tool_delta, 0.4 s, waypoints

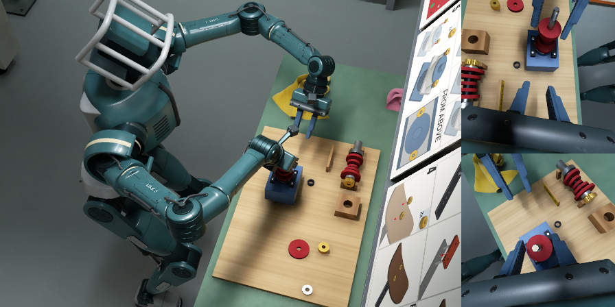R 97 1509 1088, 32 84 43, 80 1 -60, 48. L 152 1519 1196, -25 84 -48, -89 0 46, 31. Base. Camera 2521, -3 80 59, 100 4 0

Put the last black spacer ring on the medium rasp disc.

R502500495499500500507 L496502498 B500500500
